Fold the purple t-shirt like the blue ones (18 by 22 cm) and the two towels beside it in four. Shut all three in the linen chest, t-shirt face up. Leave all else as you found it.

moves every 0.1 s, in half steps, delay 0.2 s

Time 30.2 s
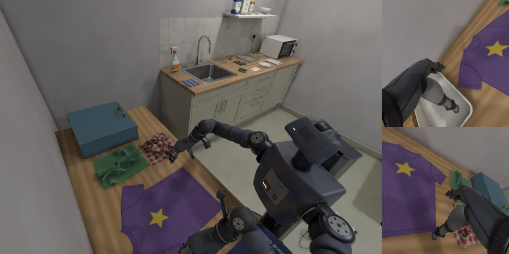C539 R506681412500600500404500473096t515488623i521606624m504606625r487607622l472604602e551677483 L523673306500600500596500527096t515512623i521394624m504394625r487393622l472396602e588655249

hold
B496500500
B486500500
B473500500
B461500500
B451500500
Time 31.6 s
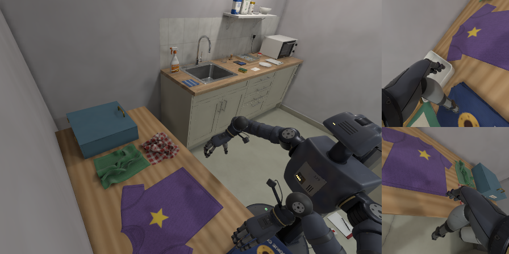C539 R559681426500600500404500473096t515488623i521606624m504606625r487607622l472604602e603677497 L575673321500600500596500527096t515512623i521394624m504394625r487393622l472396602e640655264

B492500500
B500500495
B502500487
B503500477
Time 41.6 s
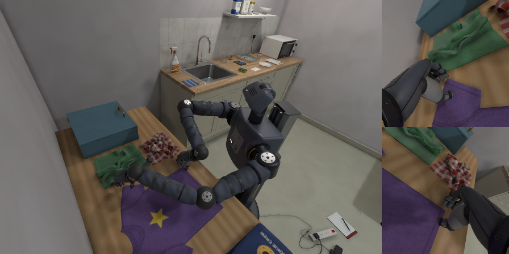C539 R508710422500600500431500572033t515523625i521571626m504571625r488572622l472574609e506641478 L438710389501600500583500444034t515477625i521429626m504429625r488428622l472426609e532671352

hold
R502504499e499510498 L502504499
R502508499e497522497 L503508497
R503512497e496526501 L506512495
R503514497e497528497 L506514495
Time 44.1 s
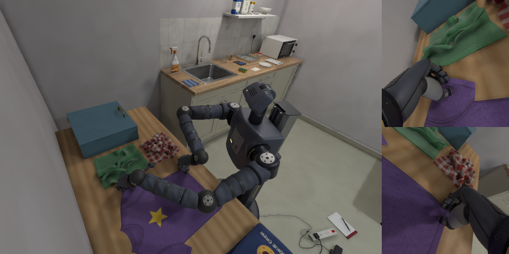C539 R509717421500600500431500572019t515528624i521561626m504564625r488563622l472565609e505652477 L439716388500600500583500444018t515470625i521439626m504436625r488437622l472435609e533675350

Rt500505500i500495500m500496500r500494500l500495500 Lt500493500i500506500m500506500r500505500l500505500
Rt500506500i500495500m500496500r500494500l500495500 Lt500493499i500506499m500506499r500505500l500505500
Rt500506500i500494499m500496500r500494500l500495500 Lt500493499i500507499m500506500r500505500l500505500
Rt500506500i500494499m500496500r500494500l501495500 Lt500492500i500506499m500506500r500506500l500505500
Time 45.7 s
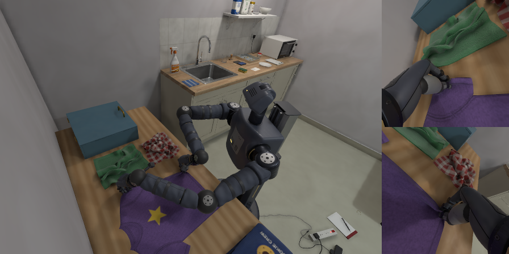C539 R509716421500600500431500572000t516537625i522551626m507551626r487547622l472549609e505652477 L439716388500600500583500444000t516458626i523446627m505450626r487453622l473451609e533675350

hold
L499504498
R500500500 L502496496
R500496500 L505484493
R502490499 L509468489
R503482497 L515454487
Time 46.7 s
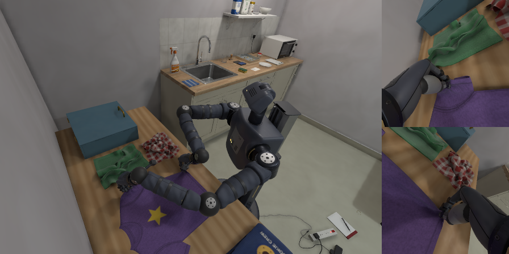C539 R509713421500600500430500572000t516537625i522551626m508551626r487547622l472549609e505650477 L442707385500600500583500444000t515457625i523446627m503452625r487453622l473451609e535671346

R502480499 L512452484
R503480497 L515452484
R503482497 L514458485
R502486496 L511462488
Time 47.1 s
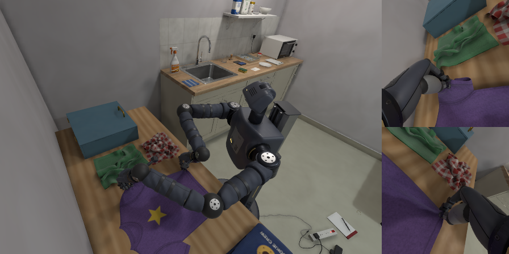C539 R510708420500600500430500572000t516537625i522551626m508551626r487547622l472549609e505647476 L446696381500600500583500444000t515457625i523446627m503452625r487453622l473451609e538666341

R500490497m497486492e503484497 L509472492
R500492500 L506480495
L503488497
R500498500 L502496499
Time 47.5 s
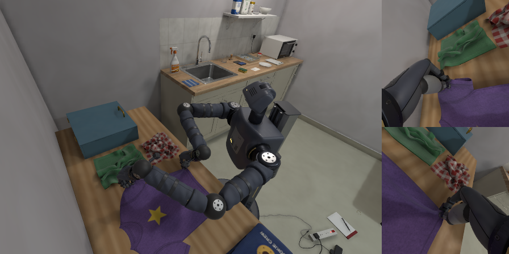C539 R510706419500600500430500572000t516537625i522551626m507551626r487547622l472549609e506645476 L448689378500600500583500444000t515457625i523446627m503452625r487453622l473451609e538663339

hold
hold
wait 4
R501492502e500494500 L500492500e502490499
R501482502e500482500 L500482500e502478499
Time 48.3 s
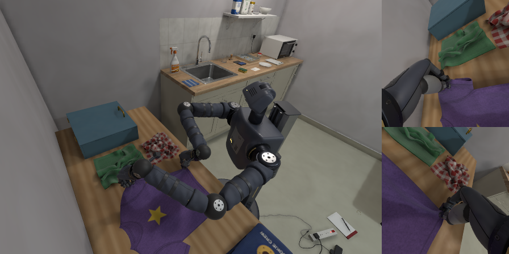C539 R510705419500600500430500572000t516537625i522551626m506551626r487547622l472549609e506644476 L448687378500600500583500444000t515457625i523446627m503452625r487453622l473451609e539663339

R500472500e500472500 L500472500e502470499
R500464500e500466500 L501464502e500466500
R500454500e500458500 L501454502e498460501
R500450500e500454500 L500448500e498454501
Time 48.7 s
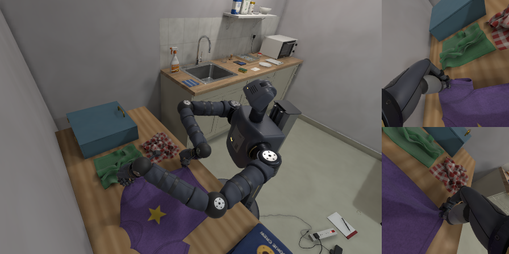C539 R510700419500600500430500572000t516537625i522551626m506551626r487547622l472549609e506639476 L448683378500600500583500444000t515457625i523446627m503452625r487453622l473451609e539657339

R501452502e500454500 L500452500e500454500
R501456502e500456500 L500454500e500456500
R500458500e500458500 L500458500e500458500
R500458500e500458500 L500458500e500458500
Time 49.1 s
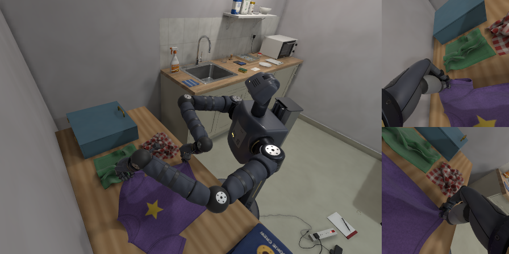C539 R510689419500600500430500572000t516537625i522551626m506551626r487547622l472549609e506628476 L448672378500600500583500444000t515457625i523446627m503452625r487453622l473451609e538646339

R500458500e500458500 L500458500e500458500
R500458500e500458500 L501458502e500458500
R500458500e500458500 L501458502e500458500
R500458500e500458500 L500458500e500458500
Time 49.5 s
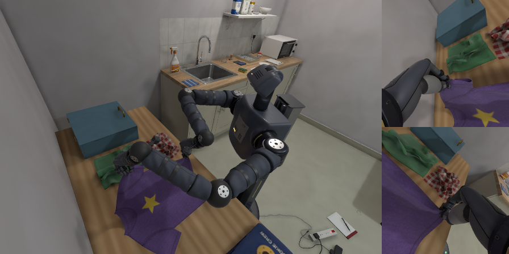C539 R510680419500600500430500572000t516537625i522551626m506551626r487547622l472549609e506619476 L448662378500600500583500444000t515457625i523446627m503452625r487453622l473451609e538637339

R500458500e500458500 L500458500e500458500
R503460500e500458500 L500458500e500458500
R503460500e500460500 L500460500e500458500
R500460500e500460500 L500458500e500458500
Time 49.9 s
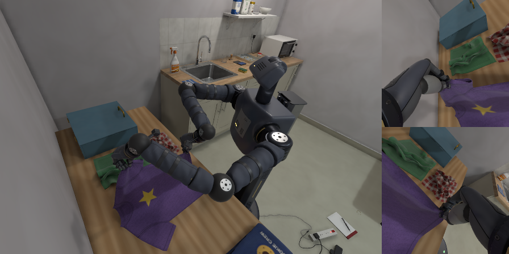C539 R510671419500600500430500572000t516537625i522551626m506551626r487547622l472549609e506612476 L448654378500600500583500444000t515457625i523446627m503452625r487453622l473451609e538630339

R500460500e500460500 L500458500e500460500
R500460500e500460500 L500460500e500462500
R500462500e500462500 L501462502e500462500
R500462500e500462500 L501462502e500462500
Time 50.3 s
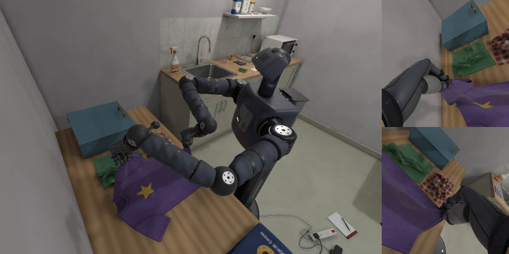C539 R510662419500600500430500572000t516537625i522551626m506551626r487547622l472549609e506602476 L448645378500600500583500444000t515457625i523446627m503452625r487453622l473451609e538621339

R501466502e500464500 L500466500e502464499
R501474502e500470500 L500474500e502470499
R500486500e499482498 L500486500e502480499
hold
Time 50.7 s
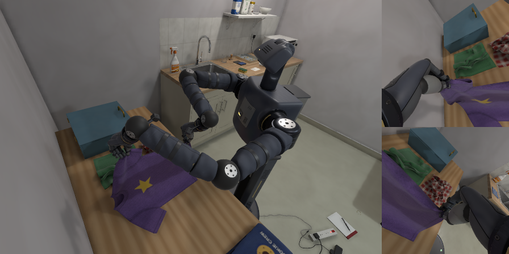C539 R510654419500600500430500572000t516537625i522551626m506551626r487547622l472549609e506594476 L448637378500600500583500444000t515457625i523446627m503452625r487453622l473451609e538612339

hold
hold
hold
hold
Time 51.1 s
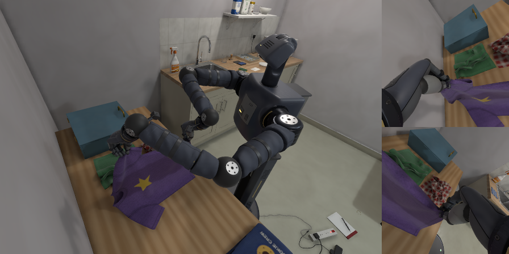C539 R510653419500600500430500572000t516537625i522551626m506551626r487547622l472549609e506592476 L448635378500600500583500444000t515457625i523446627m503452625r487453622l473451609e539610339

hold
R493490504 L496490495
R481482506501498502500 L491480492500498503500
R472472508503496503500 L485472489501494504500
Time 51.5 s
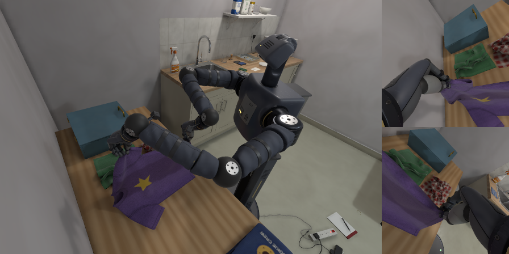C539 R510652419500600500430500572000t516537625i522551626m506551626r487547622l472549609e506592476 L448635378500600500583500444000t515457625i523446627m503452625r487453622l473451609e539610339

R467466510504494505500e505458515 L483466486502494506500
R464464510504492505500e510440515 L481462484502494506500
R464462510504492505500e513438515 L484462485504494505500
R462462511502494506500e515444514 L485460486502492506500
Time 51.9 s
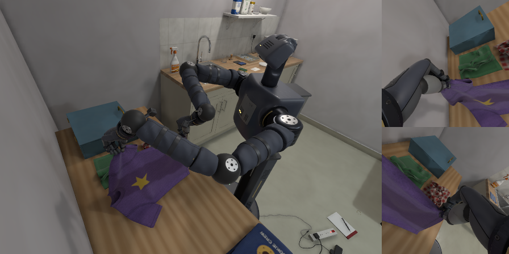C539 R502645421497600503427496569000t516537625i522551626m506551626r487547622l472549609e507583479 L444628375496600502585504448000t515457625i523446627m503452625r487453622l473451609e537606340

R462462511502494506500e516446512 L485462486502492506500
R464462513505492506500e518448511 L487462488502492506500
R465462512505492506500e520448511 L490462488504492507500
R467462510504492505500e522452510 L492462491504492507500
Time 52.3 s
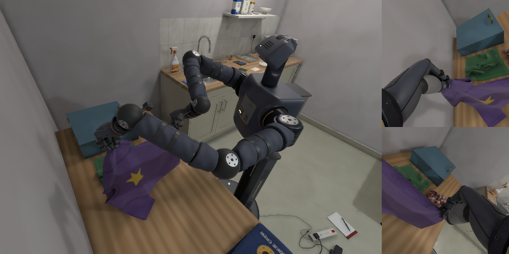C539 R495638424493600505424492565000t516537625i522551626m506551626r487547622l472549609e509573481 L441620372493600503588508452000t515457625i523446627m503452625r487453622l473451609e537603341

R466460513505492506500e516462515 L494458490504492507500
R469458516505490506500 L496458493504492507500
R470460518504490507500 L498462494504490507500
R476464515505486509500 L503464497502486509500
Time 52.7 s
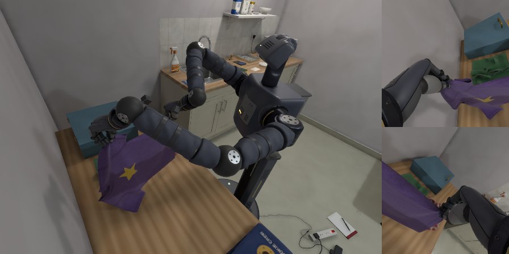C539 R486628427488599509420485558000t516537625i522552626m506551626r487547622l472549609e514562485 L439610369486599506590515459000t515456625i523446627m503452625r487453622l473451609e537599341

R482468516505482509500 L509468498501482510500
R488472513504482510500 L515472495501480510500
R488472513504482510500 L519472494502480509500
R488474513504480510500 L523474493502482509500
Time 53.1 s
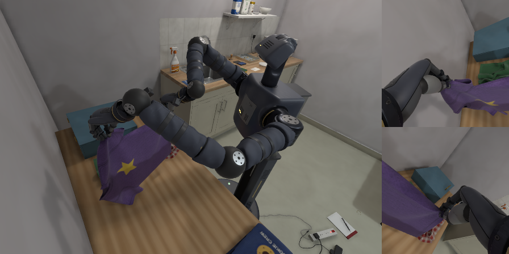C539 R481622430482598510416479549000t516538625i522552626m506551626r487547622l472549609e515559490 L440604369480598505593521469000t515456625i523446627m503452625r487453622l473451609e539598338

R486476512504480510500 L526476493501482510500
R488476513504482510500 L532476491501480510500
R489476512502482509500 L536476490501480510500
R491476511502480509500 L540476492502482509500
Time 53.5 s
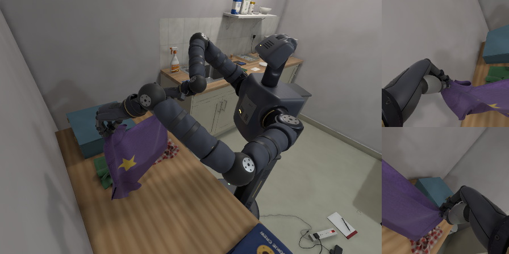C539 R478616433473596509411471536000t516538625i522552626m505551626r487547622l472549609e517556496 L445598367472596503594528483000t515456625i523446627m503452625r487453622l473451609e544598333

R492478512504480510500 L544478493502482509500
R492482512504482510500 L547480491501480510500e532496473
R492482509502482509500t505546473 L549482492501482510500e535494473
R495484507504482507500 L546484495501484507500
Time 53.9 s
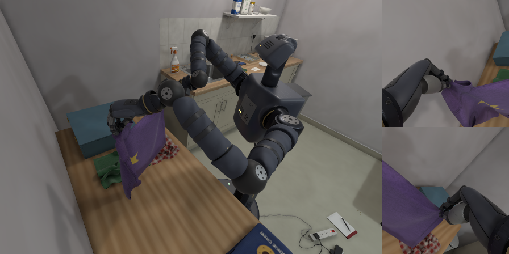C539 R475610436464593506409463520000t516538625i522552626m505550626r487547622l472549609e519553505 L455593365463593498593537500000t515456625i523446627m503452625r487453622l473451609e552598325

R498488507502486506500 L540488494502486506500
R497490505501490504500 L530490495501490504500
R497494503501492504500 L520496499500492503500
L510498499
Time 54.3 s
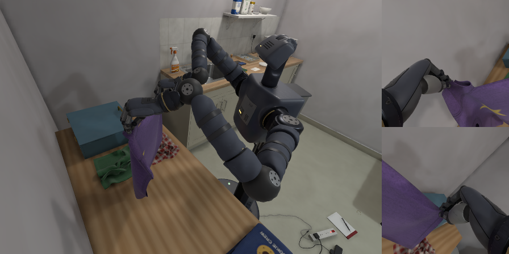C539 R474607437459591504409459509000t517538625i522552626m505551626r487547622l472549609e520553511 L464590363458591495590542510000t515456625i523446627m503452625r487453622l473451609e558597321

hold
hold
hold
hold
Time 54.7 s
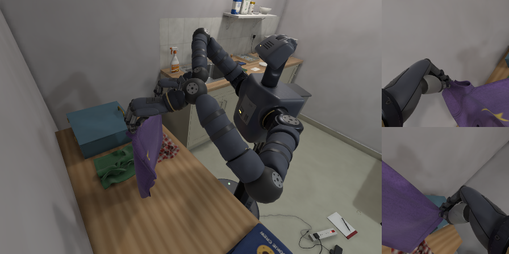C539 R474607437458590503410457507000t517538625i522552626m505551626r487547622l472549609e520552512 L465590363458590494590543512000t515456625i523446627m503452625r487453622l473451609e558597320

hold
hold
hold
hold
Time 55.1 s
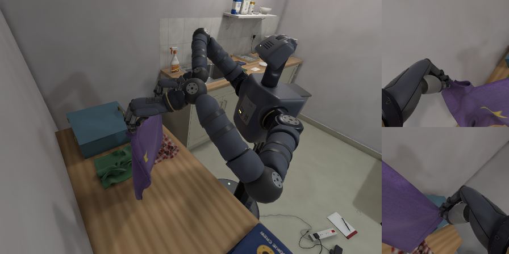C539 R474607437458590503410457507000t517538625i522552626m505551626r487547622l472549609e520553512 L465590363458591494590542512000t515456625i523446627m503452625r487453622l473451609e558597320

hold
hold
hold
hold
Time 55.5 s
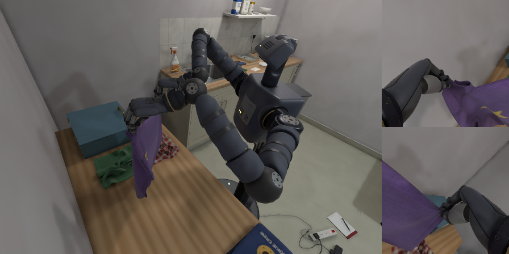C539 R474607437458591503410457507000t517538625i522552626m505551626r487547622l472549609e520553512 L465590363458591494590542512000t515456625i523446627m503452625r487453622l473451609e558597320

hold
hold
B500500503
B500500513
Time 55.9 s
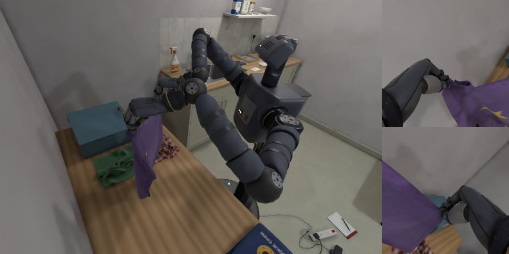C539 R474607437458591503410457507000t517538625i522552626m505551626r487547622l472549609e520553512 L465590363458591494590542512000t515456625i523446627m503452625r487453622l473451609e558597320

B500500527
L503498495 B500500542
R503498495 B500500554
L505500493 B500500563
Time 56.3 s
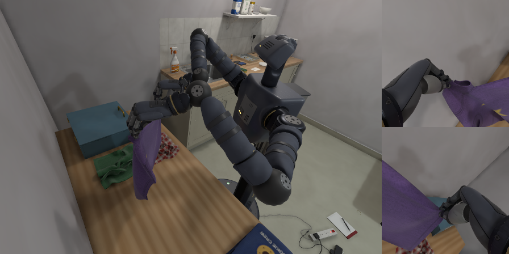C539 R474607430458591501409458502000t517538625i522552626m505550626r487547622l472549609e518553508 L469590356458591492589542517000t515456625i523446627m503452625r487453622l473451609e563597318

R502498496 B500500568
R502500499 L503498500 B500500570
L501498502 B500500569
B500500564
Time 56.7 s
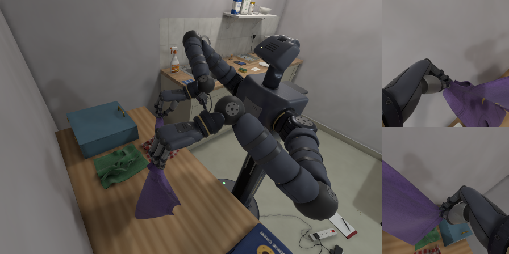C539 R481607402458591493411457484000t517538625i522552626m505550626r487547622l472549609e508552489 L491590328461591484584542534000t515456625i523446627m503452625r487453622l473451609e588597311

B500500556
B500500545
R498498504 L498498504 B500500533
L497498505 B500500518
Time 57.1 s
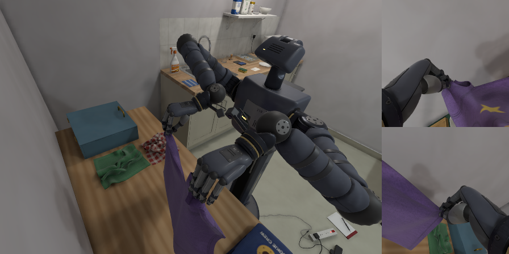C539 R493607376460590484416457466000t517538625i522552626m505550626r487547622l472549609e501552464 L518590306465591477575542550000t515456625i523446627m503452625r487453622l473451609e620597310

R497500505 L494498505
hold
hold
L500500500
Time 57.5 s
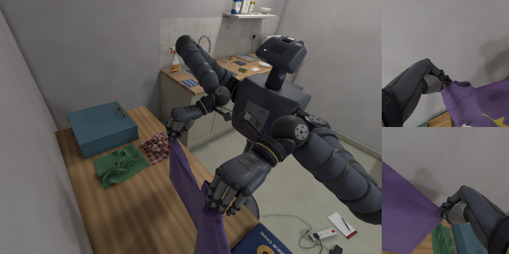C539 R495607373461590483417457464000t517538625i522552626m505550626r487547622l472549609e501552461 L522589304465591475574542553000t514454625i523447627m503452625r487453622l473451609e624597310

hold
hold
hold
hold
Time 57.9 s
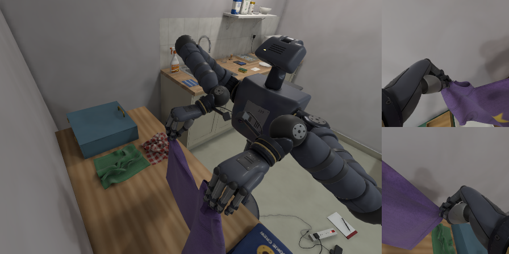C539 R495607373461590483417457464000t517538625i522552626m505550626r487547622l472549609e501553461 L522590304465591475574542553000t514454624i523447627m503452625r487453622l473451609e624597310

hold
hold
hold
hold
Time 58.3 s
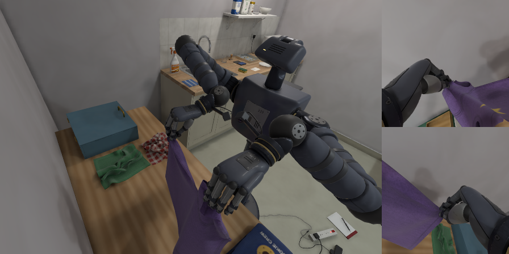C539 R495607373461591483417457464000t517538625i522552626m505550626r487547622l472549609e501553461 L521590304466591475574542553000t514454624i523447627m503452625r487453622l473451609e624597310

hold
hold
hold
hold
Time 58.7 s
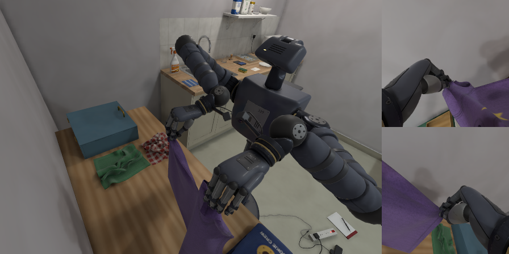C539 R495607373461591483417457464000t517538625i522552626m505550626r487547622l472549609e501553461 L522590304466591475574542553000t514454624i523447627m503452625r487453622l473451609e624597310

hold
hold
hold
hold
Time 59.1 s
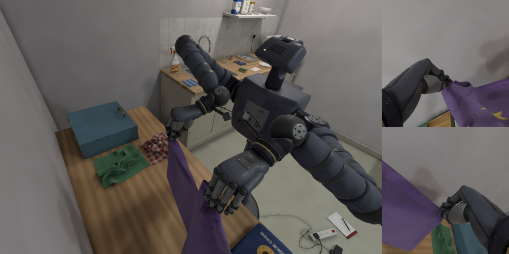C539 R495607373461590483417457464000t517538625i522552626m505550626r487547622l472549609e501553461 L522590304466591475574542553000t514454624i523447627m503452625r487453622l473451609e624597310

hold
hold
hold
hold
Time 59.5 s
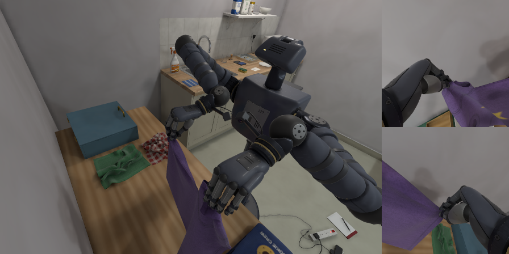C539 R495607373461590483417457464000t517538625i522552626m505550626r487547622l472549609e501552461 L522590304466591475574542553000t514454624i523447627m503452625r487453622l473451609e624597310

hold
hold
hold
hold
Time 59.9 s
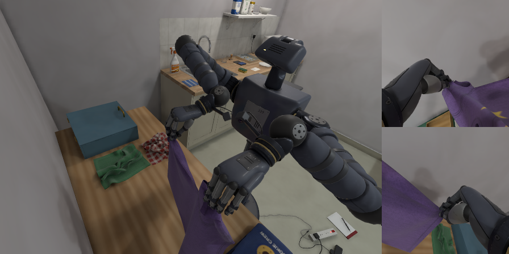C539 R495607373461590483417457464000t517538625i522552626m505550626r487547622l472549609e501552461 L522590304466591475574542553000t514454624i523447627m503452625r487453622l473451609e624597310

hold
hold
hold
hold
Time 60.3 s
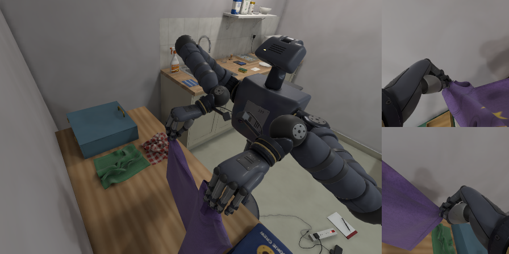C539 R495607373461590483417457464000t517538625i522552626m505550626r487547622l472549609e501553461 L522590304466591475574542553000t514454624i523447627m503452625r487453622l473451609e624597310

hold
hold
hold
hold
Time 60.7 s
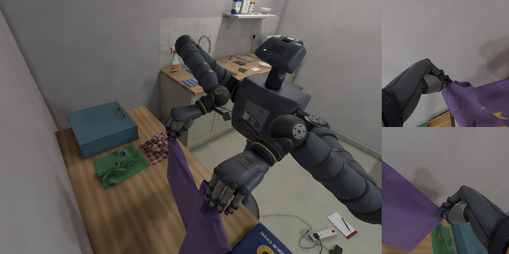C539 R495607373461590483417457464000t517538625i522552626m505550626r487547622l472549609e501553461 L522590304466591475574542553000t514454624i523447627m503452625r487453622l473451609e624597310

hold
hold
hold
hold
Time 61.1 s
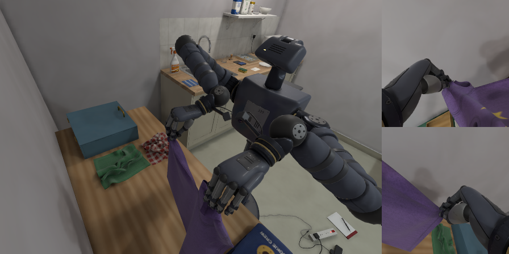C539 R495607373461590483417457464000t517538625i522552626m505550626r487547622l472549609e501553461 L522590304466591475574542553000t514454624i523447627m503452625r487453622l473451609e624597310

hold
hold
hold
hold
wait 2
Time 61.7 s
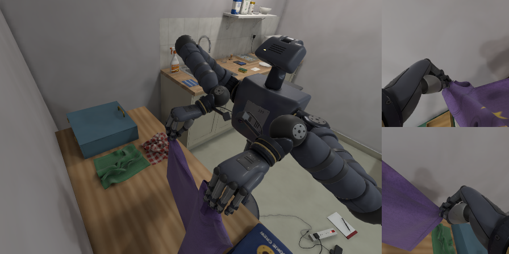C539 R495607373461590483417457464000t517538625i522552626m505550626r487547622l472549609e501553461 L522590304466591475574542553000t514454624i523447627m503452625r487453622l473451609e624597310

hold
hold
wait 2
R490500506 L494500508
R476500512500498500500 L486500517500498500500
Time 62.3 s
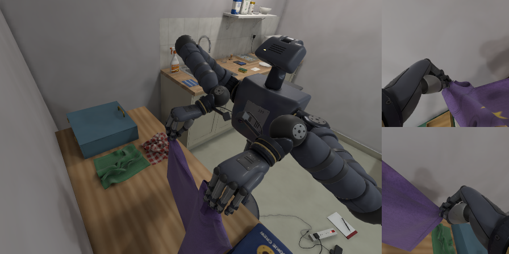C539 R495607373461590483417457464000t517538625i522552626m505550626r487547622l472549609e501553461 L522590304466591475574542553000t514454624i523447627m503452625r487453622l473451609e624597310

R462500517500496500500 L477498525500496500500
R450500522500494500500 L469498532500494500500
R446500523500494500500 L465500533500494500500
R447500522498494501500 L465500530498494501500
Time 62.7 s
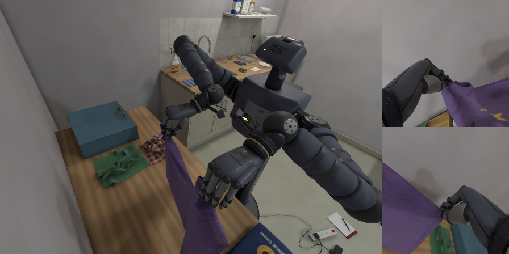C539 R489607376461591482418457462000t517538625i522552626m505550626r487547622l472549609e499554465 L518589308466591475573542554000t514454624i523447627m503452625r487453622l473451609e620596311

R449500518498494501500 L467498529498494501500
R451498516500494500500 L467498526500494500500
R448498516500494500500 L466500524500494500500
R446500515500494500500 L463500524500494500500
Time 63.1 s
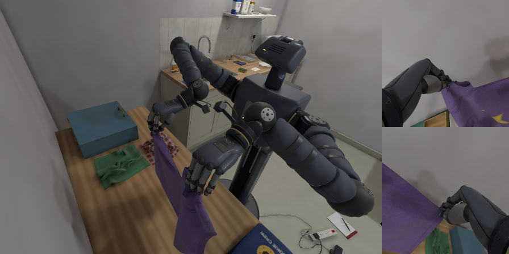C539 R477607380462590480420457458000t517538625i522552626m505550626r487547622l472549609e494558476 L510589314467590473570543557000t514454624i523447627m503452625r487453622l473451609e611595313

R446502515500494500500 L460500521498494501500e458486518
R447500512498494501500 L462500520498494501500e460488518
R447498509498494501500 L462500517500494500500e462486520
R447498509500494500500 L461500516500494500500e459488523
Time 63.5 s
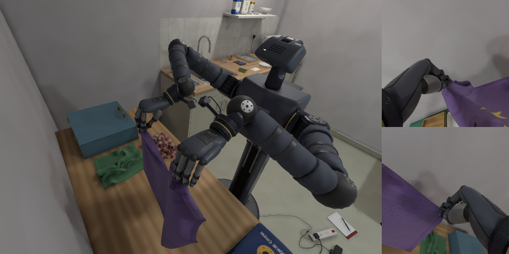C539 R465607383463590479422457455000t517538625i522552626m505550626r487547622l472549609e491562484 L502590319468590471567543560000t514453624i523447627m503452625r487453622l473451609e601593316

R446500507500494500500 L459500514498494501500
R444500503498494501500 L458500510498492501500
R445500500498492501500 L458500507500492500500
R445500497500492500500 L459500504500492500500
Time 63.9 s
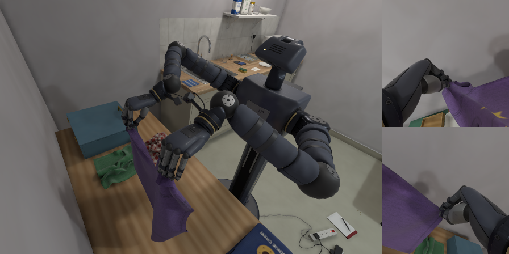C539 R451607384464590476424457451000t517538625i522552626m505550626r487547622l472549609e489567489 L491590323470590469563543564000t514453624i523447627m503452625r487453622l473451609e590590323

R447500493500492500500e496506495 L459500501498492501500
R448500489498492501500e496504490 L461500497498492501500
R450500485498492501500 L461500492500492500500
R450500482498492501500 L461500489498492501500
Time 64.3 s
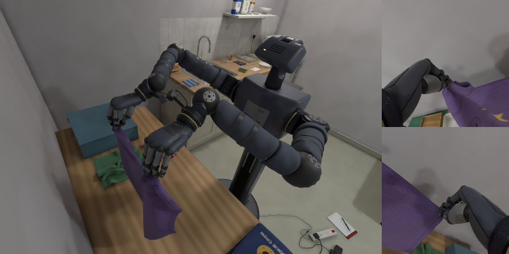C539 R439607383466590474428457446000t517538625i522552626m505550626r487547622l472549609e488569489 L482590323472590467559543568000t514453624i523447627m503452625r487453622l473451609e581588329

R451500477498492501500 L463500485498494501500
R454500471501494502500 L465500480498494501500
R457504469501496502500 L465502475
R460506466498498501500 L464508470
